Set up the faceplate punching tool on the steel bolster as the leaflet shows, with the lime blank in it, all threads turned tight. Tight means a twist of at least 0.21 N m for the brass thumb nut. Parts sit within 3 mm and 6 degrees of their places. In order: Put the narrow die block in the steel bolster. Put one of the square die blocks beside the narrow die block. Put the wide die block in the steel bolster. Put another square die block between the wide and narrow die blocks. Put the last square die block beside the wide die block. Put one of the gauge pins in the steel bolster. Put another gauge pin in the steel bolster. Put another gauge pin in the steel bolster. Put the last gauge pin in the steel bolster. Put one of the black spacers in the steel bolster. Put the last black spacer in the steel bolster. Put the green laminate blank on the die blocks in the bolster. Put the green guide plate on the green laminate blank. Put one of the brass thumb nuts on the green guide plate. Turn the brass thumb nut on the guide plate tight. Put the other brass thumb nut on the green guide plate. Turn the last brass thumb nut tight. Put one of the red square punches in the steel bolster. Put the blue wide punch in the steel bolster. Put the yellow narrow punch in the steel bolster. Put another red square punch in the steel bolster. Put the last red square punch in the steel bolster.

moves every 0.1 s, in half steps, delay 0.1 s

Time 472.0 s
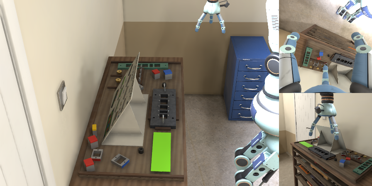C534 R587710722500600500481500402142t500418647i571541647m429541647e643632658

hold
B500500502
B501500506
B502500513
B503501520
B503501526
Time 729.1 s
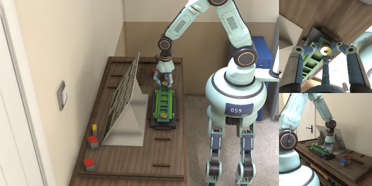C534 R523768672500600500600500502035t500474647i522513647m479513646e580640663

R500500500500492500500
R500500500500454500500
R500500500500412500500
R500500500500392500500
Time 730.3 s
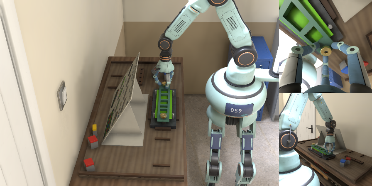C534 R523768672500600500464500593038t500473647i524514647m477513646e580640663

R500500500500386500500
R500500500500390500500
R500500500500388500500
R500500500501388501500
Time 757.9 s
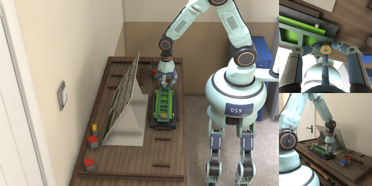C534 R524769673500600500524500597037t500475647i522513647m475513648e580640663

Rt500505500i499500500
Rt500505500
Rt500504498i493495497m510496497
Rt500512494i482489491m521489491
Rt500519489i472483483m530483484
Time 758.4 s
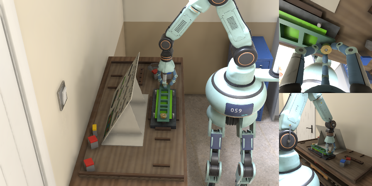C534 R524768672500600500521500598033t500479647i521513647m475513647e580640663

R500502500500502500500t500521488i471482481m528485483
R500500500500512500500m518490489
R499500499500524500500i473481482
R499500499500530500500m516490490
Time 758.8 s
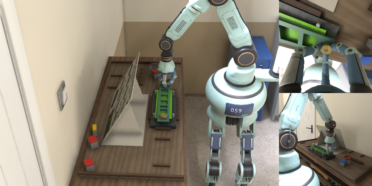C534 R524769672500600500527500596021t500481645i519513646m488508642e580640663

R499500499500530500500t500520490i474481483
R499500499500528500500
R499500499500526500500
R500500500499524499500i472484482m514486489
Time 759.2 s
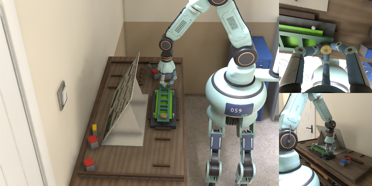C534 R524769672499600500546500589022t500481645i520510646m489510643e580640663

R499500499499524499500
R499500499500524500500i471486482m513484489
R500500497500522500500
R500500497500522500500i470488483m512481489
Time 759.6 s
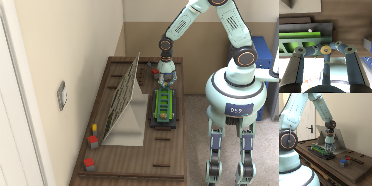C534 R524769672500600500559500580022t500481645i521508646m490511643e580640663

R499500499500524500500
R501500499500524500500t501520490i469490483m511479489
R500500497500524500500t501520490i468492483m510478489
R500500497500524500500
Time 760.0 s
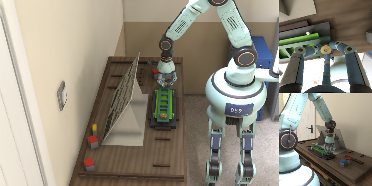C534 R524769672499600500573501568022t500481645i522506646m490512643e580640663

R500500500501524499500t501519490i467494483
R501500501499524499500t501518490i466494482m515488489
R501500501499524499500
R501500501500524500500t501518490i465496482
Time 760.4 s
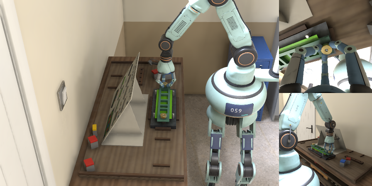C534 R523769671500600500582500557021t500482645i523506646m486505643e580640663

R501500501500526500500
R501500501499526499500t501518491i463498482
R503500503499524499500t501517491i462500481m513484489
R503500503500516500500t501517491i461501481
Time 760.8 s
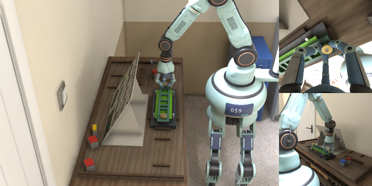C534 R523769671500600500591500541022t500482645i525504646m488508643e580640663

Rt502517490i460502480m513483488
Rt502517491i461502480m515486488
Rt502514492i464500481m518496490
Rt501510495i471497486m514496493
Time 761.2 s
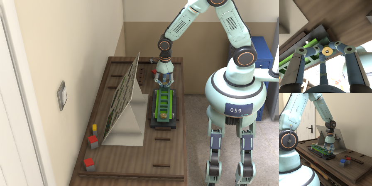C534 R522769672499600500593501537019t500485644i521506646m484498642e580640663

Rt500503498i491498497m505499498
Rt500499500i501501500m499500500
Rt500498500i502503500m497502500
Rt500497500i502505500m495503501
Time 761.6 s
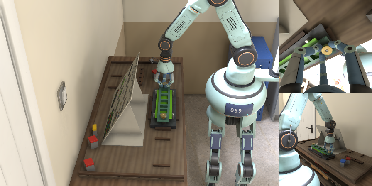C534 R523769671499600500593500537024t500481645i524505646m484497642e580640663

Rt500493500i502506500m493510503
Rt500492501i502506500m494511504
Rt500492501i500506500m496511503
Rt500497501i499503500m498507502
